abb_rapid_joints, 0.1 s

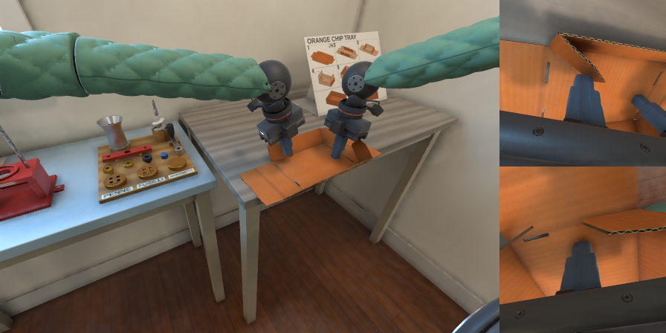R joints -11 122 1 124 116 -61 112, 571 -472 14, -1 8 -100, -99 -14 -1, 0. L joints 107 4 -97 102 99 -62 107, 598 -322 43, 5 -33 -94, 17 -93 34, 0. Torso joints 449. Base. Camera 140 -35 383, 75 -29 -60, -36 -93 0
T_ROB_R: MoveAbsJ [-11.3,122.3,1.1,123.8,116.3,-61.4,112.2], vmax, fine, tool0;
T_ROB_R: g_MoveTo 0.0;
T_ROB_L: MoveAbsJ [106.8,4.4,-97.0,102.1,99.4,-61.9,107.5], vmax, fine, tool0;
T_ROB_L: g_MoveTo 0.0;
Set_torso [449.1];
Set_base [0.0,0.0,0.0];

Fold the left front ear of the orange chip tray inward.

T_ROB_R: MoveAbsJ [-12.0,122.0,0.9,123.8,116.0,-61.0,112.2], vmax, fine, tool0;
T_ROB_L: MoveAbsJ [108.5,4.4,-95.6,103.2,100.7,-62.8,108.7], vmax, fine, tool0;
Set_torso [448.0];
Set_base [0.0,-0.1,0.0];
